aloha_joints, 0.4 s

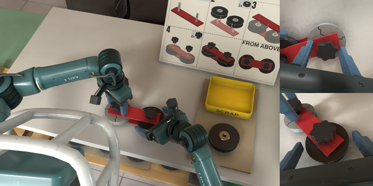R joints 24 22 -27 116 -130 70 -13, 485 -39 30, 47 68 -57, 82 -57 0, 106. L joints 85 24 -81 89 -95 97 -146, 489 80 58, 1 0 -100, 50 86 0, 55. Torso joints 257. Camera -56 -189 922, 57 20 -80, 28 -96 -3
[1.491, 0.427, -1.415, 1.559, -1.654, 1.687, -2.547, 0.50, 0.418, 0.391, -0.463, 2.027, -2.276, 1.221, -0.228, 0.96, 0.257]

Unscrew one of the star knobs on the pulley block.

[1.490, 0.427, -1.416, 1.559, -1.656, 1.685, -2.547, 0.50, 0.420, 0.371, -0.483, 1.991, -2.297, 1.196, -0.240, 0.96, 0.257]
